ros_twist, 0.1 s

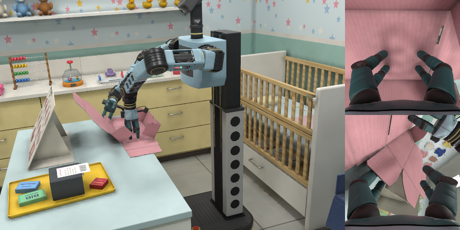R 516 -183 891, 36 92 -17, -35 30 88, 80, tips 18 -48 131, 19 48 131, -19 49 131, -19 -49 131. L 425 33 837, 0 0 -100, 0 100 0, 59, tips 19 37 131, 19 -38 131, -19 -38 131, -19 37 131. Base. Camera 701 1657 1481, -27 -91 -32, -95 31 -5

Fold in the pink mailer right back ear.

right_twist: {linear: {x: -0.043, y: 0.034, z: 0.030}, angular: {x: 0.29, y: 0.82, z: 0.06}}
right_gripper: {position: 0.081}
right_thumb: {thumb_x: 0.000, thumb_y: 0.000, thumb_z: 0.000}
right_index: {index_x: 0.000, index_y: 0.000, index_z: 0.000}
right_middle: {middle_x: 0.000, middle_y: 0.000, middle_z: 0.000}
right_ring: {ring_x: 0.000, ring_y: 0.000, ring_z: 0.000}
left_twist: {linear: {x: 0.000, y: 0.000, z: 0.000}, angular: {x: 0.00, y: 0.00, z: 0.00}}
left_gripper: {position: 0.059}
left_thumb: {thumb_x: 0.000, thumb_y: 0.000, thumb_z: 0.000}
left_index: {index_x: 0.000, index_y: 0.000, index_z: 0.000}
left_middle: {middle_x: 0.000, middle_y: 0.000, middle_z: 0.000}
left_ring: {ring_x: 0.000, ring_y: 0.000, ring_z: 0.000}
cmd_vel: {linear: {x: 0.000, y: 0.000}, angular: {z: 0.00}}
